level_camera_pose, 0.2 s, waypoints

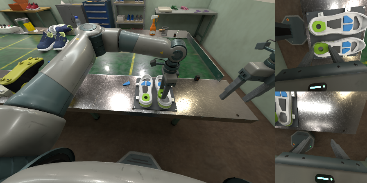R 440 337 250, 0 100 0, 99 0 -14, 88. L 152 433 360, -1 100 0, 2 1 100, 63. Base. Head 8 49. Camera 543, 0 76 65, 100 0 0
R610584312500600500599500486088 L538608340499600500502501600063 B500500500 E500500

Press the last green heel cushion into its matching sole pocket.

L545610339500600500507500600053
